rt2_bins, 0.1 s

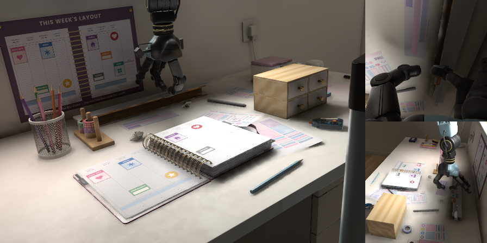R 657 -357 62, 6 -1 -100, 98 -21 7, 21, tips 0 -23 158, 30 125 157, 0 21 160, -30 125 157. Base. Camera -101 385 361, 65 -68 -36, -74 -66 -9

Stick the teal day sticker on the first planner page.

0 133 122 125 128 128 128 220 128 128 128 128 128 128 128 128 128 128 128 128 128 128 128
